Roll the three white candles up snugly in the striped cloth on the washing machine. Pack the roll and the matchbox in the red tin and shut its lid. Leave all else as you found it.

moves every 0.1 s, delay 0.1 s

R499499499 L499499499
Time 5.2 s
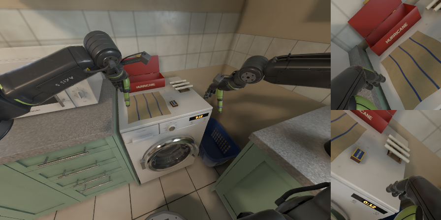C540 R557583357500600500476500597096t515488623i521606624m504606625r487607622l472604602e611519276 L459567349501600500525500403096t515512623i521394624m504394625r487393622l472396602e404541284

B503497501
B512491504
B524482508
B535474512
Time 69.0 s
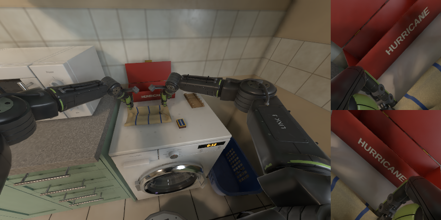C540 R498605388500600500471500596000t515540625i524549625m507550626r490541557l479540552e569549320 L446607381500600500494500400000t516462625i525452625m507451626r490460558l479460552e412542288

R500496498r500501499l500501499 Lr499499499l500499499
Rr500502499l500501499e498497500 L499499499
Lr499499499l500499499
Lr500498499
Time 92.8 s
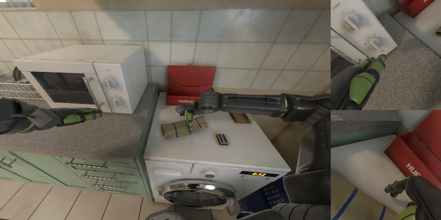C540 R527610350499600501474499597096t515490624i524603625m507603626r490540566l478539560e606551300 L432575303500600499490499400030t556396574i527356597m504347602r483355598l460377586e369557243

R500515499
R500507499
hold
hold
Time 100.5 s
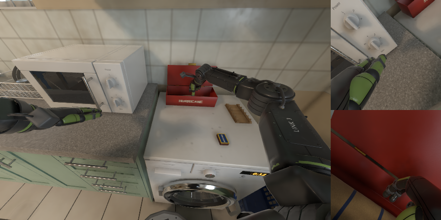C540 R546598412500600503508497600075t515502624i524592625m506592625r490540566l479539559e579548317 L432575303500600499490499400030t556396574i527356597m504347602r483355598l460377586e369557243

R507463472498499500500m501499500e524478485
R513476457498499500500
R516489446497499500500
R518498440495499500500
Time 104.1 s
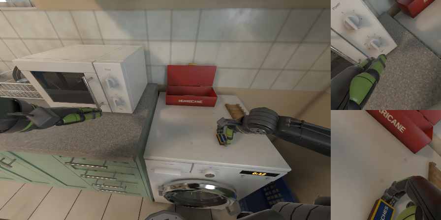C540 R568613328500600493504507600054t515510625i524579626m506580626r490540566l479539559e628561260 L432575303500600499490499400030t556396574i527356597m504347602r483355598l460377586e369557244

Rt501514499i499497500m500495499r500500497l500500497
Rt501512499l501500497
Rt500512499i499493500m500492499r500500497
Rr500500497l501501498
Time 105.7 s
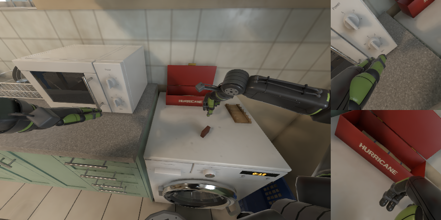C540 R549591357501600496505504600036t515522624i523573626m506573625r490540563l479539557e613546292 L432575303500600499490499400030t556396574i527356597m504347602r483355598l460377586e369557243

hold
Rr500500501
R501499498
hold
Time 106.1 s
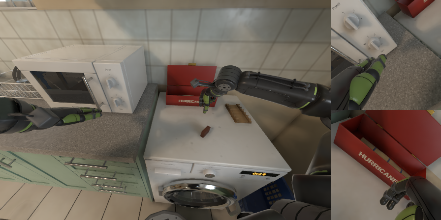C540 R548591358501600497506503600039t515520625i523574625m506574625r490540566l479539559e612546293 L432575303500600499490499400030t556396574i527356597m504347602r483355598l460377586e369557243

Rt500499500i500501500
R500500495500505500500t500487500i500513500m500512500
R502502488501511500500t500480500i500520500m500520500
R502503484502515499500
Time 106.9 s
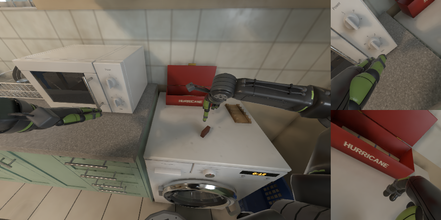C540 R549594349501600500538499593079t515500625i523594625m506594625r490540566l479539559e610546295 L432575303500600499490499400030t556396574i527356597m504347602r483355598l460377586e369557243

R501504483501517499500
R501504483501517500500
R501504483501517500500e491496508
R502504483501517499500e491494508
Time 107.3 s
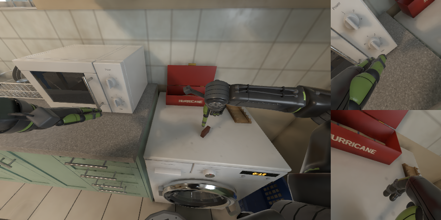C540 R550596342501600502560498580080t515499625i523594625m506594625r490540566l479539559e607545298 L432575303500600499490499400030t556396574i527356597m504347602r483355598l460377586e369557243

R501504483501516499500e490493508
R501503488500512499500e493494506
R501501494500506499500
R500499498
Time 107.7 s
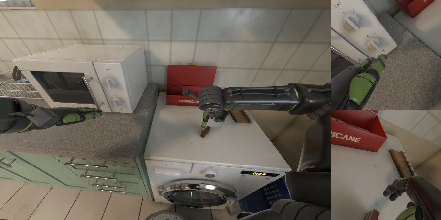C540 R550597338503600503573496568080t515499625i523594625m506594625r490540566l479539559e604543301 L432575303500600499490499400030t556396574i527356597m504347602r483355598l460377586e369557243

hold
Ri500499500m500499500
R500508499t500503500
R500522498499500501500t500507501i500496501m500496500r500500498l500500498
R500531498t500502500i500499500m500499500r500499500l500499500
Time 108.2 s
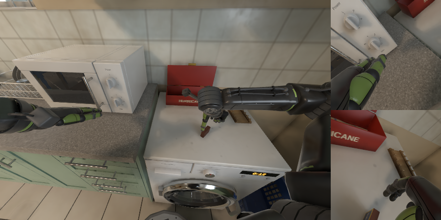C540 R550600338503600502573496568077t515501625i523593625m506593625r490540566l479539559e604545302 L432575303500600499490499400030t556396574i527356597m504347602r483355598l460377586e369557243

R500530499t500505500i500496500m500497500r500500499l500500499
R499521499t500500499i500501500m500499500r500500501l500500501
R500509499t500505500i500498500m500496500r500501499l500500499
Rt500497500i500501500m500501500r500500501l500500501
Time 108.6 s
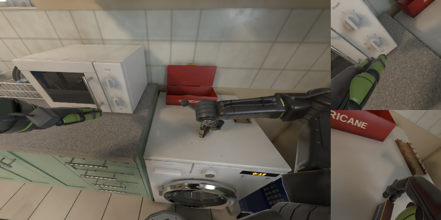C540 R550611337502600501573497568070t515505625i523591626m506590626r490540565l479539559e603549303 L432575303500600499490499400030t556396574i527356597m504347602r483355598l460377586e369557243

hold
Rt500499500i500501500m500499500
Rt500510500i500490500m500488500
hold
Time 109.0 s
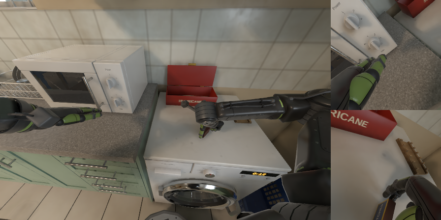C540 R550612337502600502573497568066t515506625i523589626m506587626r490540566l479539560e603549303 L432575303500600499490499400030t556396574i527356597m504347602r483355598l460377586e369557243

Rt500510500i500490500m500488500
Rt500508500i500495500m500495500
Rt500497500i500495500m500500499
Rt500500499i500499499m500497499
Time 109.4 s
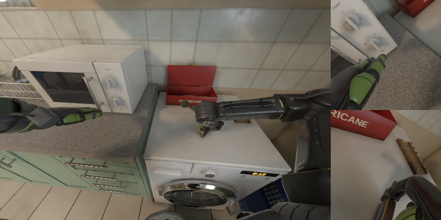C540 R550611337502600502573497568053t515511625i524580626m506580626r490540566l479539560e603549303 L432575303500600499490499400030t556396574i527356597m504347602r483355598l460377586e369557243

Rt500506499i500497499m500495499r500500498l500500499
Rt501514499i500497500m500493499r500500497l501500497
Rt500514499i500496500
Rt500514498i500494499m500492498r500500497l501501497
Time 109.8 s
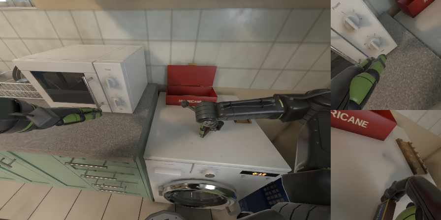C540 R550611337502600502573497568051t516512625i524579626m506578625r490540563l479539557e603549303 L432575303500600499490499400030t556396574i527356597m504347602r483355598l460377586e369557243

Ri499493499m500491498r500500497
Rr500500497l500500498
Rt501514499r500500497l500500498
R500488500
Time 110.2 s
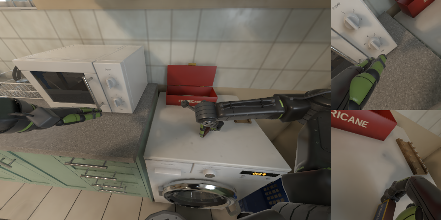C540 R550612337502600502573497568051t515512624i523578625m507578625r490540560l479540555e603549303 L432575303500600499490499400030t556396574i527356597m504347602r483355598l460377586e369557243

R499473502r500501497l500501498e501487497
R494464509500497500500e498484499
R488465520500493500500e492484503
R483470531500490500500r499501499l500501498e488486507
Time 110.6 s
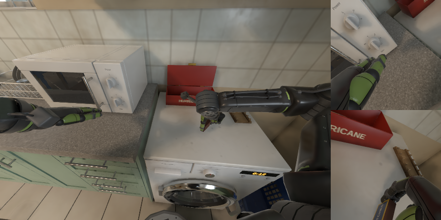C540 R547599342502600502570497571051t515512624i523578625m507578625r491541557l479541553e602543303 L432575303500600499490499400030t556396574i527356597m504347602r483355598l460377586e369557244

R480477539500488500500e484489510
R477481543501487501500e480491512
R477482544501487501500r500501499
R477482544501488500500
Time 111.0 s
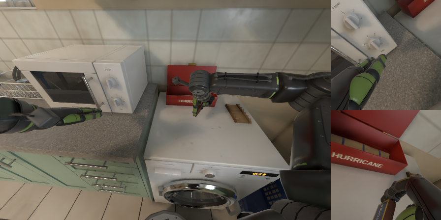C540 R538590360502600502556498583051t516512624i523578625m507578625r490542556l478542551e594539308 L432575303500600499490499400030t556396574i527356597m504347602r483355598l460377586e369557243

R476485545501487500500
R476490546501487501500
R476494546501487501500e473499513
R476497547501487501500e468500514
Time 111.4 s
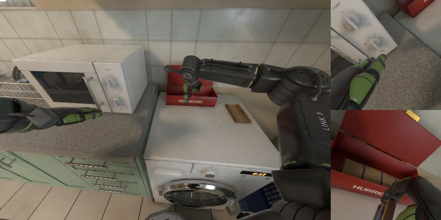C540 R528585381501600501539498592051t516512624i523578625m507578625r490542556l478542551e583538314 L432575303500600499490499400030t556396574i527356597m504347602r483355598l460377586e369557243

R476499547501487500500
R475500547501487501500
R475500547502488501500
R479501541502489501500
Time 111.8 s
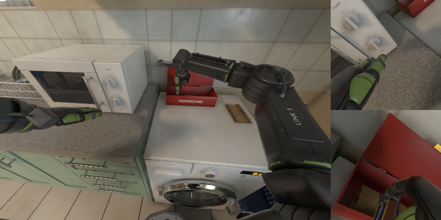C540 R517585401501600502521498598051t516512624i523578625m507578625r490542556l478542551e566541320 L432575303500600499490499400030t556396574i527356597m504347602r483355598l460377586e369557243

R483501532501491500500
R487500527501493500500
R488501524501493501500
R493501515
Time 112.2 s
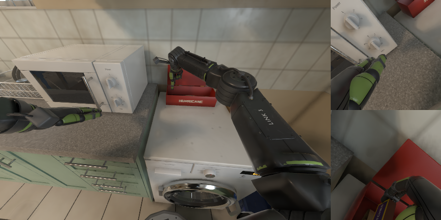C540 R511585414500600502509498600051t516512624i523578625m507578625r490542556l478542551e547545322 L432575302500600499490499400030t556396574i527356597m504347602r483355598l460377586e369557243

hold
hold
R502500498501500500500
hold
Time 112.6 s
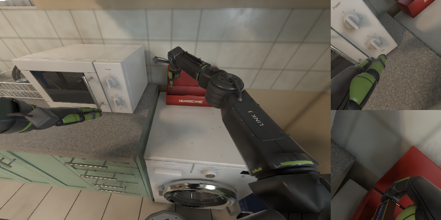C540 R510585416500600503508497600051t516512624i523578625m507578625r490542556l478542551e545546322 L432575302500600499490499400030t556396574i527356597m504347602r483355598l460377586e369557243

hold
hold
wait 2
R502499498
hold
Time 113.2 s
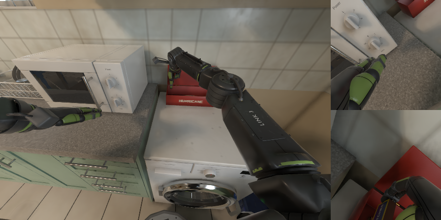C540 R510585416500600503507497600051t516512624i523578625m507578625r490542556l478542551e545546322 L432575302500600499490499400030t556396574i527356597m504347602r483355598l460377586e370557243

hold
hold
R502512499
R503526499
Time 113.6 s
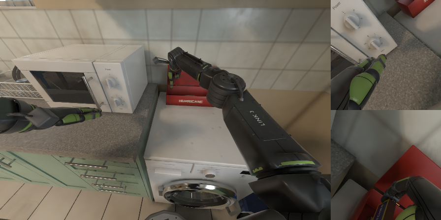C540 R510587416500600503507497600051t516512624i523578625m507578625r490542556l478542551e546547323 L432575303500600499490499400030t556396574i527356597m504347602r483355598l460377586e370557243

R503535499e507514502
R502534499
R502531498
R501528498
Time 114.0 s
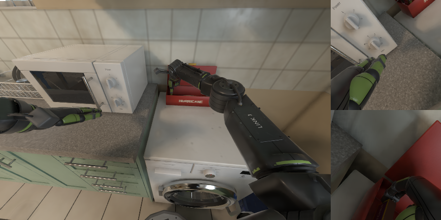C540 R511602416500600503507497600051t516512624i523578625m507578625r490542556l478542551e549553323 L432575303500600499490499400030t556396574i527356597m504347602r483355598l460377586e369557243

R500522499
R501518499
R501509499
hold
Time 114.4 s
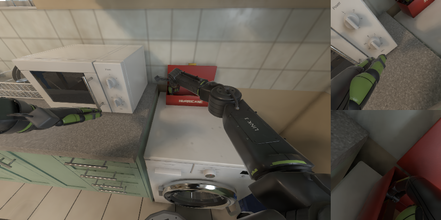C540 R511610416500600503507497600051t516512624i523578625m507578625r490542556l478542551e549557323 L432575302500600499490499400030t556396574i527356597m504347602r483355598l460377586e369557243

hold
Ri500493499r500501500
Rt500512499i500495500m500494499r500500501l500500501
Rt500504500i500502500m500501500r500499504l501499503
Rt499497500i500508500m500508500r500498508l501498507
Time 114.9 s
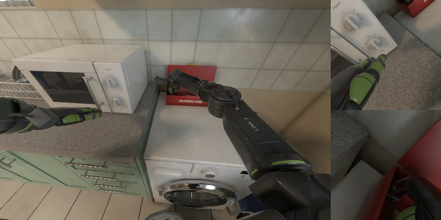C540 R511610416500600503507497600051t516512624i524578625m507578625r490542557l478542551e549557323 L432575303500600499490499400030t556396574i527356597m504347602r483355598l460377586e369557243

Rt499495500i500509500m500509500r500499505l500498505
Rt499495500i500507500m500508500
Rt500497500i500502500m500503500r500500502l500500502
hold
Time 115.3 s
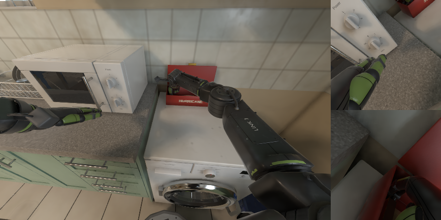C540 R511610416500600503507497600065t515507624i524587625m507587625r490541563l478539557e549557323 L432575303500600499490499400030t556396574i527356597m504347602r483355598l460377586e369557243

Rr500500502
R501485499r500500502l500500501
R501467499
R501455499r500499501
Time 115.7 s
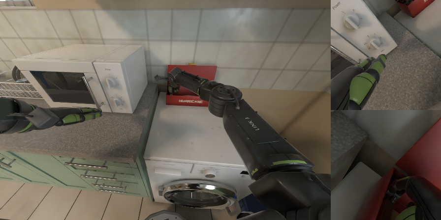C540 R511604416500600503507497600065t515507624i524587625m507587625r490541566l478539559e549554323 L432575302500600499490499400030t556396574i527356597m504347602r483355598l460377586e369557243

R501453498
R504454497
R509455497e499477496
R521457495502500500500
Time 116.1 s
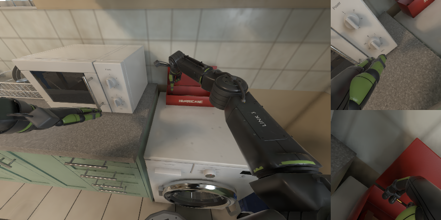C540 R513584415500600503508497600065t515507624i524587625m507587625r490540566l478539559e549545322 L432575302500600499490499400030t556396574i527356597m504347602r483355598l460377586e370557243

R534460492504499500500
R545464491504500500500
R547466491504500500500
R547466490504500499500
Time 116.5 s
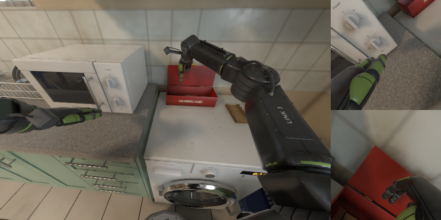C540 R529569412500600509507491599065t515507624i524587625m507587625r490540566l478539559e567538319 L432575302500600499490499400030t556396574i527356597m504347602r483355598l460377586e369557243

R546467490504500499500e536487486 L500499499
R532477493503500500500
R513490496
hold
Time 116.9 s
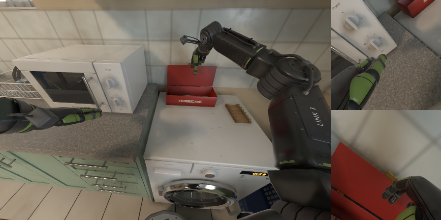C540 R543559410501599513507487599065t515507624i524587625m507587625r490540566l478539559e578534315 L432575303500600499490499400030t556396574i527356597m504347602r483355598l460377586e369557243

hold
hold
hold
R502495510508500499500t500508500i500492500m500492500
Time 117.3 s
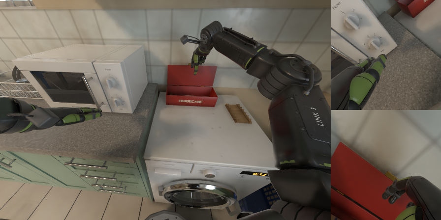C540 R543559410501599513507487599065t515507624i524587625m507587625r490540566l478539559e578534315 L432575303500600499490499400030t556396574i527356597m504347602r483355598l460377586e369557243

R503492522516500499500t500512500i500488500m500488500
R502492526519500499500t500511500i500488500m500488500
R502491527520501499500t500510500i500489500m500489500
R502491527520501499500t500508500i500495500m500495500
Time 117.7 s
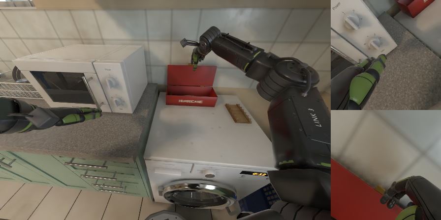C540 R544556422503592538507462592039t515519625i524573625m507573625r490540566l478539559e578536315 L432575303500600499490499400030t556396574i527356597m504347602r483355598l460377586e369557243

R502493526520501499500t500503500i500496500m500496500
R503498525520501499500i500499500m500499500
R502505521517500499500t500503499i500497499m500496499r500500499l501500500
R501513513511500499500t500500499i500499500m500499500r500501500e497511504
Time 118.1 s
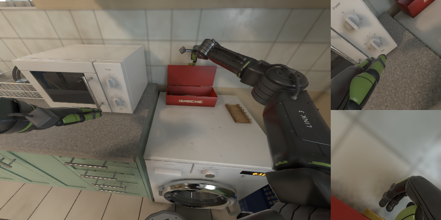C540 R544555433505579561506439579031t515523624i524569625m507569625r490540566l478539559e577542317 L432575303500600499490499400030t556396574i527356597m504347602r483355598l460377586e369557243

R501518506t500504499i500498499m500498499r500500499
R501520501t500500501i500501500m500501500r500500501
R501520496
R499512483
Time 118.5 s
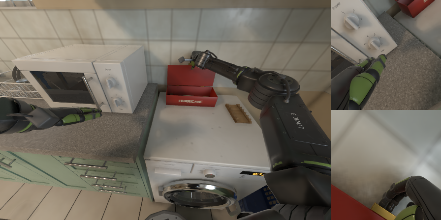C540 R544564435505576564506436576029t515524625i524569625m507569625r490540566l479539559e578546317 L432575302500600499490499400030t556396574i527356597m504347602r483355598l460377586e369557243

R498504469
R498501461i500500501
R498504460e527500486
R498508462e523500487
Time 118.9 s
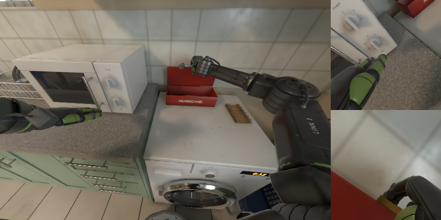C540 R543566420505576565506435576030t515524625i524570626m507569625r490540567l479539559e590547312 L432575302500600499490499400030t556396574i527356597m504347602r483355598l460377586e369557243

R497513465e520503488
R498519467e517508490
R498524470501500499500e515511491
R499527474508501499500e512516493
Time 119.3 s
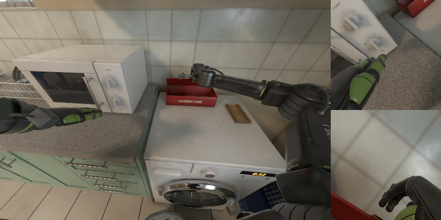C540 R542574406505575565506434575031t515524625i524570626m507569625r490540567l479539559e598550307 L432575303500600499490499400030t556396574i527356597m504347602r483355598l460377586e369557243

R499528477514501499500t500501499
R499527481512500499500
R499523485506500499500
R499520489
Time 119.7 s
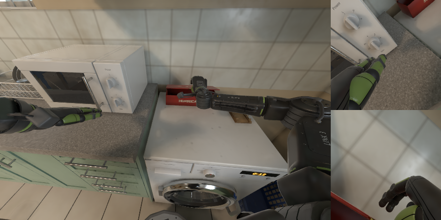C540 R541586399506565576505424564030t515524624i524570626m507569625r490540567l479539559e601558305 L432575303500600499490499400030t556396574i527356597m504347602r483355598l460377586e369557243

R499519492501500500500
R500516494
R500513494
R500511494
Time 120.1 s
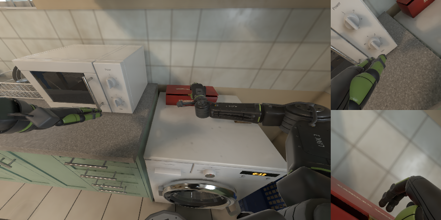C540 R541593396506564577505423564030t515524624i524570626m507569625r490540567l479539559e602561305 L432575303500600499490499400030t556396574i527356597m504347602r483355598l460377586e369557243

R500509492e500501500
R499504488
R499500483
R499499481
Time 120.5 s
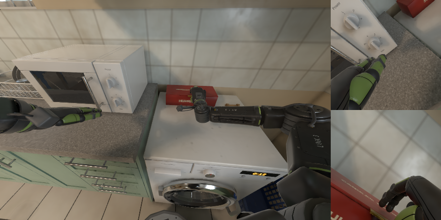C540 R541596391506564577505423564030t515524624i524570626m507569625r490540567l479539559e603562304 L432575303500600499490499400030t556396574i527356597m504347602r483355598l460377586e369557243

R499498482
R499498489
hold
hold
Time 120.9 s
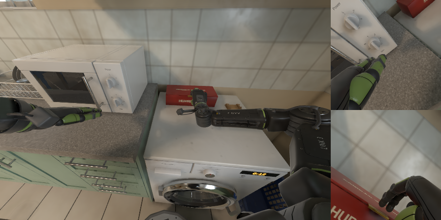C540 R541595387506564577505423564030t515524624i524570626m507569625r490540567l479539559e604562303 L432575303500600499490499400030t556396574i527356597m504347602r483355598l460377586e369557243

hold
hold
R499499499
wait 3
R506488488494500500500t500488500i500512499m500512500
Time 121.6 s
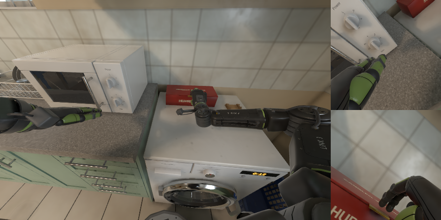C540 R540596387506564577505423564030t515524624i524570626m507569625r490540567l479539559e604562303 L432575303500600499490499400030t556396574i527356597m504347602r483355598l460377586e369557243

R513478476488500501500t500485500i500515499m500515500
R516472470486500501500e523480476 Le501500500
R515474469485500501500i500505500
R515475471485500501500
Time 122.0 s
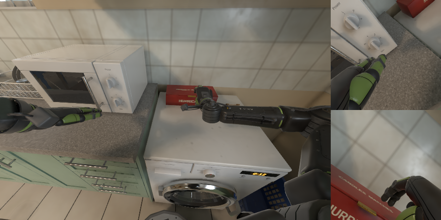C540 R545588377505576565506435576058t515511624i524584625m507583625r490540567l479539559e612556294 L432575303500600499490499400030t556396574i527356597m504347602r483355598l460377586e369557243

R515476471485499501500
R515475471485499501500
R514476473486500501500
R508485482491500500500
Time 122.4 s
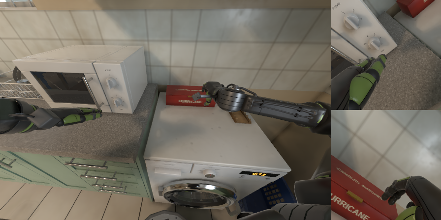C540 R552578364503588547507453588060t515509624i524584625m507584625r490540567l479539559e619552285 L432576303500600499490499400030t556396574i527356597m504347602r483355598l460377586e369557243

hold
hold
hold
hold
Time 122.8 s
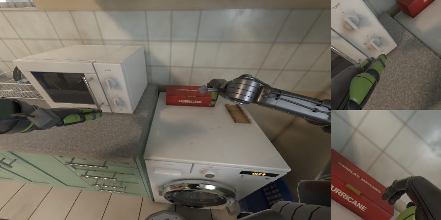C540 R553576361504591542507458590060t515509624i524584625m507584625r490540567l479539559e619552284 L432576303500600499490499400030t556396574i527356597m504347602r483355598l460377586e369557243

hold
hold
hold
hold
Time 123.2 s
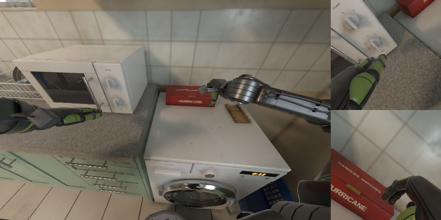C540 R553576361504591542507458590060t515509624i524584625m507584625r490540567l479539559e619552284 L432576303500600499490499400030t556396574i527356597m504347602r483355598l460377586e369557244

hold
hold
hold
